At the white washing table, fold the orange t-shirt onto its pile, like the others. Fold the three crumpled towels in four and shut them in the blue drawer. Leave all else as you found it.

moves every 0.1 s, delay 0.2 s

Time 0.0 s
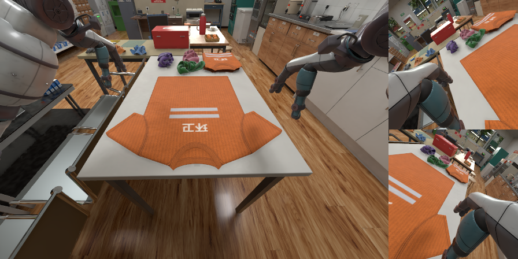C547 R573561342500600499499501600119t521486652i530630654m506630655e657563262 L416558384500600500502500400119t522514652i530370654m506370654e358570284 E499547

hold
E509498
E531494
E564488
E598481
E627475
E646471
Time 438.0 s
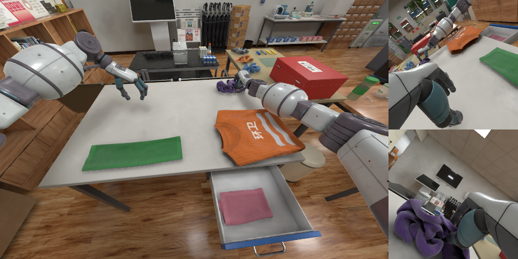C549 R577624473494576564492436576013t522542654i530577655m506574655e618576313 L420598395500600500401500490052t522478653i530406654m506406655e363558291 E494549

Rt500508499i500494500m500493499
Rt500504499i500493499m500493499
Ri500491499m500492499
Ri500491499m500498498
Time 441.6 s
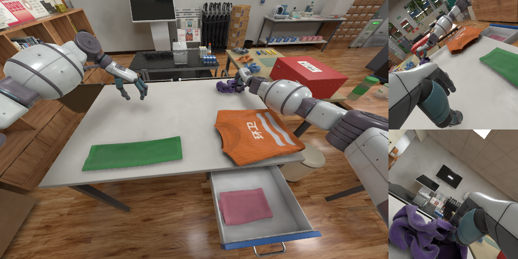C549 R576618472494576564492435576004t520545654i529569655m505569656e621573312 L420598395500600500401500490052t522478653i530406654m506406655e363558291 E494549

R498477495
R498478495
R497478495
R498478495
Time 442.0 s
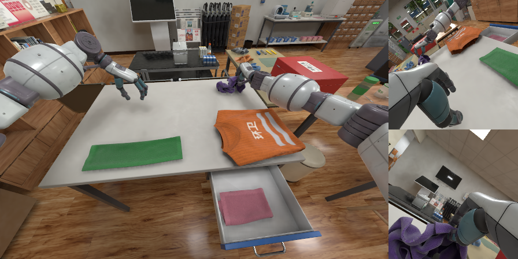C549 R575609469494576564493435576004t520545654i529569655m505569656e625566311 L420598395500600500401500490052t522478653i530406654m506406655e363558291 E494549

R498480495
R498483495
R499487497e504488500
R500490498
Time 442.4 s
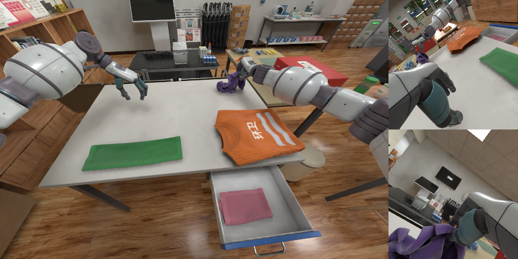C549 R574600467493576564493435576004t520545654i529569655m505569656e629561310 L420598395500600500401500490052t522478653i530406654m506406655e363558291 E494549

hold
hold
R500500500
hold
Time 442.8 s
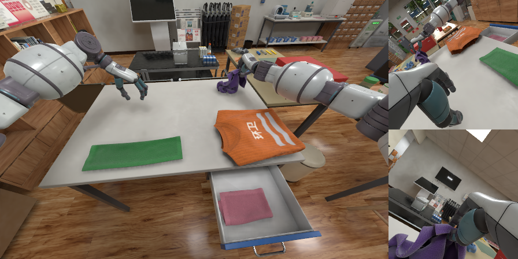C549 R574596466493576564493435576004t520545654i529569655m505569656e630557310 L420598395500600500401500490052t522478653i530406654m506406655e363558291 E494549

L500500500
hold
hold
hold
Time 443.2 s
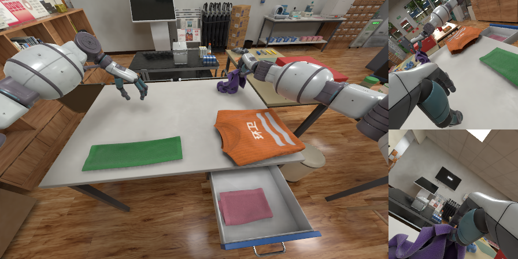C549 R574596466493576564493435576004t520545654i529569655m505569656e630557310 L420598395500600500401500490052t522478653i530406654m506406655e363558291 E494549

hold
hold
hold
hold
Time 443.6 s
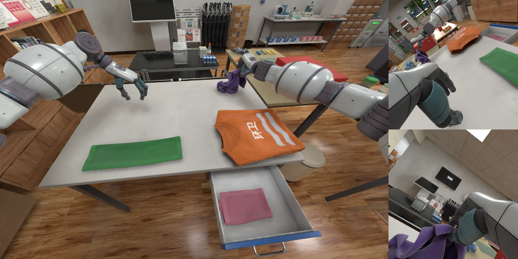C549 R574596466493576564493435576004t520545654i529569655m505569656e630557310 L420598395500600500401500490052t522478653i530406654m506406655e363558291 E494549

hold
R499495499
R498489498
R497480496500499500500
R495473494
R493467492501499500500
R491465491e507480497
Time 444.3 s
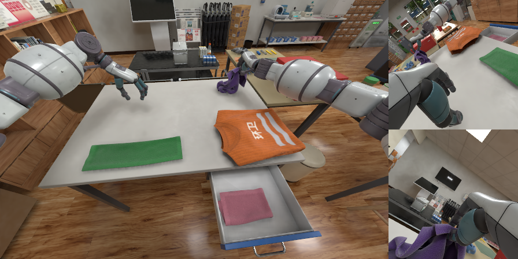C549 R573592466493576564492435576004t520545654i529569655m505569656e631555309 L420598395500600500401500490052t522478653i530406654m506406655e363558291 E494549

R490465491e506478498
R488464491500499500500
R487467490
R486467490501499500500
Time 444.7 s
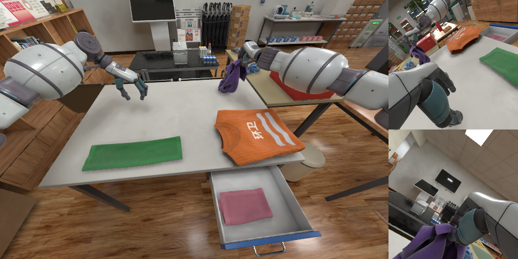C549 R570578462493576565492434575003t520545654i529569655m505569656e634547308 L420598395500600500401500490052t522478653i530406654m506406655e363558291 E494549

R485469489
R485470489501499500500e502485499
R485471489
R484472489501499500500
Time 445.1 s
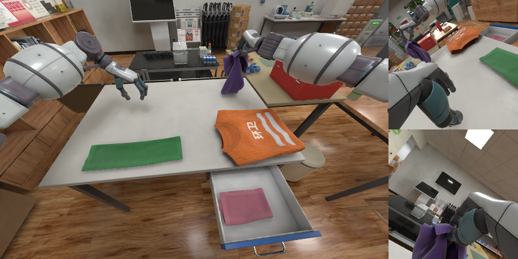C549 R564565458492575566491434574003t521545654i529569655m505569656e635542307 L420598395500600500401500490052t522478653i530406654m506406655e363558291 E494549

R483475488
R482475488501498500500
R480476488e498488502
R478476487501498501500e498489502
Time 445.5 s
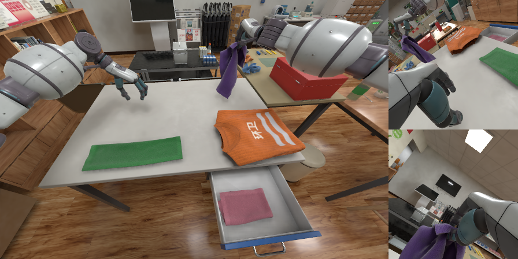C549 R558554454491574566490433574003t521546654i529569655m505569656e636537307 L420598395500600500401500490052t522478653i530406654m506406655e363558291 E494549

R475476486501498501500e497490502
R475477485e497490502
R473476485501498500500
R472481485501498500500
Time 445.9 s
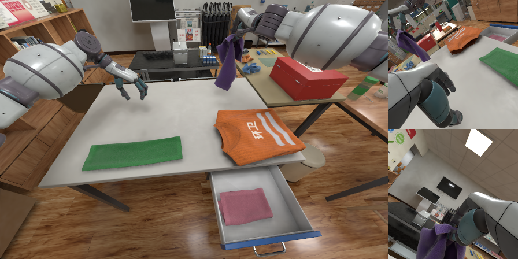C549 R549545449489573567489432573003t521546654i529569655m505569656e635533308 L420598395500600500401500490052t522478653i530406654m506406655e363558291 E494549

R470481485
R470481485501499500500e492493507
R469483485501498500500e491492507 Le499499500
R469486485501498500500e491493507
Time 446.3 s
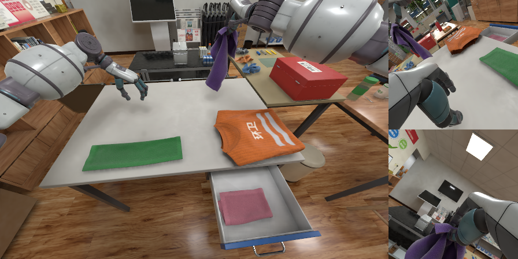C549 R538536443487572568487431571003t521546654i529569655m505569656e633530310 L420598395500600500401500490052t522478653i530406654m506406655e363558291 E494549

R469485485502498501500e489492508
R470492485
R470493487501498500500
R469494487501498500500
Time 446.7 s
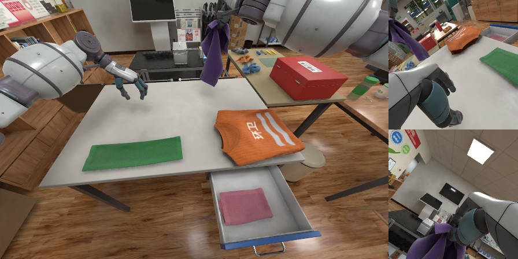C549 R525530436486571569486430570003t521546654i529570655m505569656e629527313 L420598395500600500401500490052t522478653i530406654m506406655e363558291 E494549

R468493487502498500500e487499510
R468493487502498501500e486497510
R467495487e484496511
R467493487502498501500e483496511
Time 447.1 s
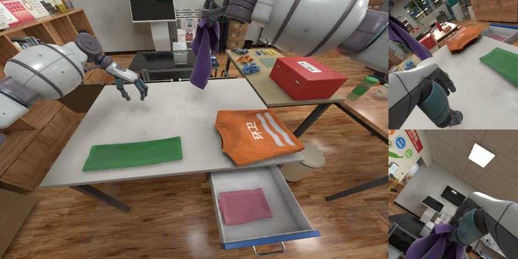C549 R513527431484570570484428568003t521546654i529570655m505569656e624527316 L420598395500600500401500490052t522478653i530406654m506406655e363558291 E494549

R465497487501498500500e481497512
R466497488501498500500
R468496489501498500500
R473500490501498500500
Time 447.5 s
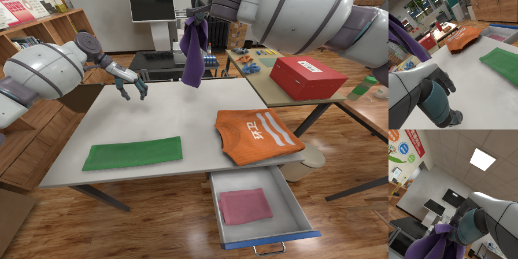C549 R499525426482568571483427566003t521546654i529570655m505569656e617525321 L420598395500600500401500490052t522478653i530406654m506406655e363558291 E494549

R479499493e488500507
R485500495e491498505
R493499497501500500500e494498503
hold
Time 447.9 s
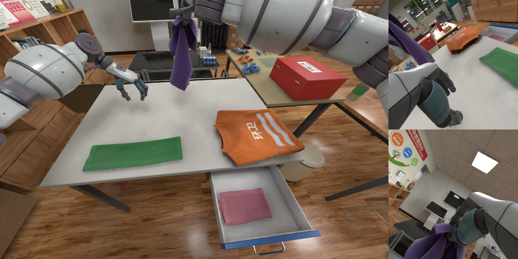C549 R487524422480568571482426565003t521546654i529570655m505569656e610526325 L420599395500600500401500490052t522478653i530406654m506406655e363558291 E494549

R500500499
R500501500
hold
hold
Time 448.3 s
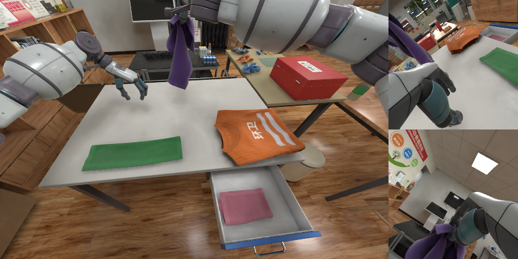C549 R486523421480567571482426564003t521546654i529570655m505569656e609525325 L420598395500600500401500490052t522478653i530406654m506406655e363557291 E494549

hold
hold
hold
hold
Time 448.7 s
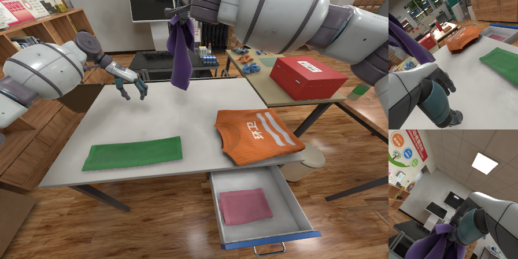C549 R485523421480567571482426564003t521546654i529570655m505569656e609525325 L420598395500600500401500490052t522478653i530406654m506406655e363558291 E494549

hold
hold
hold
hold
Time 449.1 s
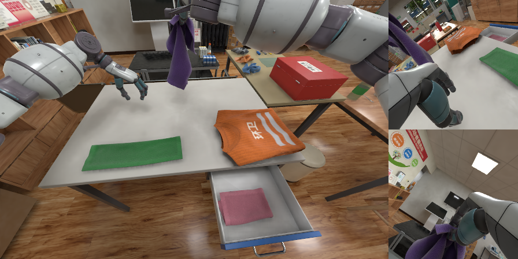C549 R485523421480567571482426564003t521546654i529570655m505569656e609525325 L420598395500600500401500490052t522478653i530406654m506406655e363558291 E494549

hold
hold
hold
hold
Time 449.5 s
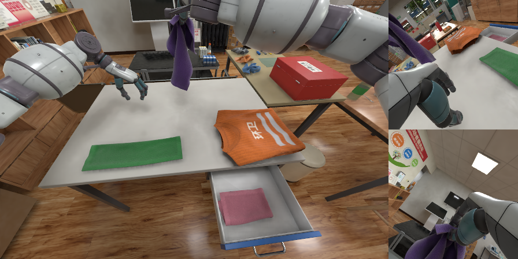C549 R485523421480567571482426564003t521546654i529570655m505569656e609525325 L420598395500600500401500490052t522478653i530406654m506406655e363558291 E494549

hold
hold
hold
hold
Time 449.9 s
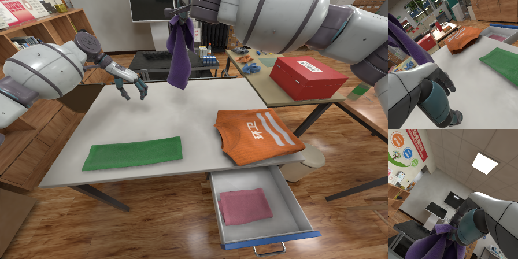C549 R485523421480567571482426564003t521546654i529570655m505569656e609525325 L420598395500600500401500490052t522478653i530406654m506406655e363558291 E494549

hold
hold
hold
hold
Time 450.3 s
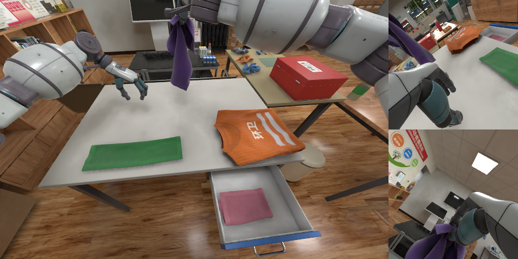C549 R485523421480567571482426564003t521546654i529570655m505569656e609525325 L420598395500600500401500490052t522478653i530406654m506406655e363558291 E494549

hold
hold
hold
hold
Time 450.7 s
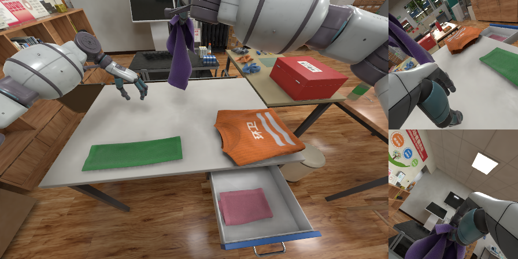C549 R485523421480567571482426564003t521546654i529570655m505569656e609525325 L420598395500600500401500490052t522478653i530406654m506406655e363558291 E494549

hold
hold
hold
hold
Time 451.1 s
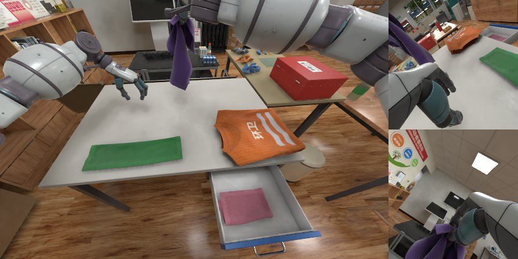C549 R485523421480567571482426564003t521546654i529570655m505569656e609525325 L420598395500600500401500490052t522478653i530406654m506406655e363558291 E494549

hold
hold
hold
hold
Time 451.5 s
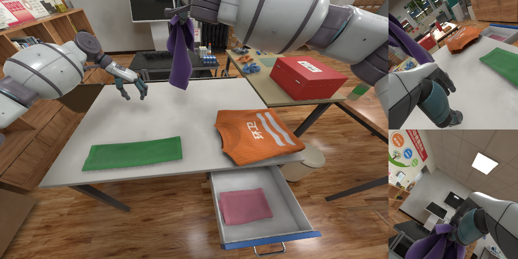C549 R485523421480567571482426564003t521546654i529570655m505569656e609525325 L420598395500600500401500490052t522478653i530406654m506406655e363558291 E494549

hold
hold
hold
hold
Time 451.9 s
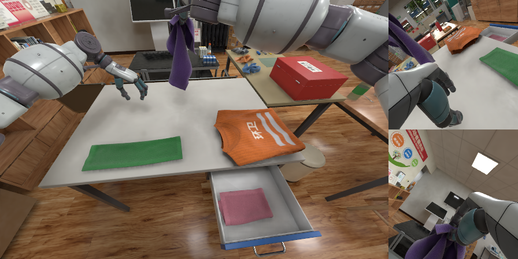C549 R485523421480567571482426564003t521546654i529570655m505569656e609525325 L420598395500600500401500490052t522478653i530406654m506406655e363558291 E494549

hold
hold
hold
hold
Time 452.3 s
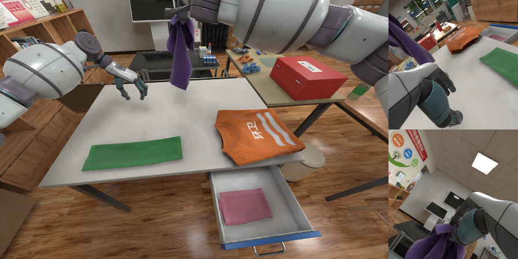C549 R485523421480567571482426564003t521546654i529570655m505569656e609525325 L420598395500600500401500490052t522478653i530406654m506406655e363558291 E494549

hold
hold
hold
hold
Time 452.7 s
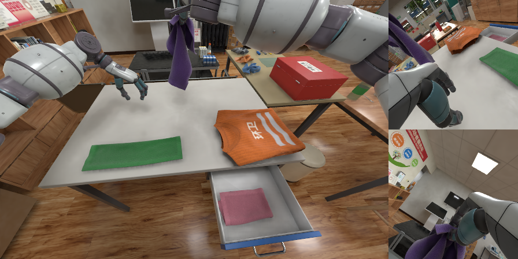C549 R485523421480567571482426564003t521546654i529570655m505569656e609525325 L420598395500600500401500490052t522478653i530406654m506406655e363558291 E494549

hold
hold
hold
hold
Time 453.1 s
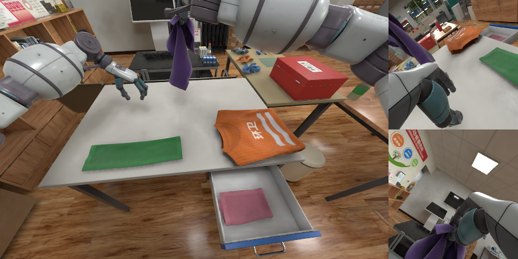C549 R485523421480567571482426564003t521546654i529570655m505569656e609525325 L420598395500600500401500490052t522478653i530406654m506406655e363558291 E494549

hold
hold
hold
hold
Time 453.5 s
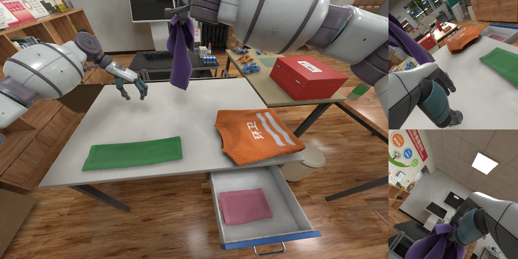C549 R485523421480567571482426564003t521546654i529570655m505569656e609525325 L420598395500600500401500490052t522478653i530406654m506406655e363558291 E494549

hold
hold
hold
hold
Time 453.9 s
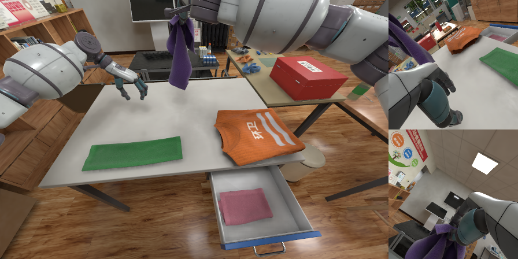C549 R485523421480567571482426564003t521546654i529570655m505569656e609525325 L420598395500600500401500490052t522478653i530406654m506406655e363558291 E494549

hold
hold
hold
hold
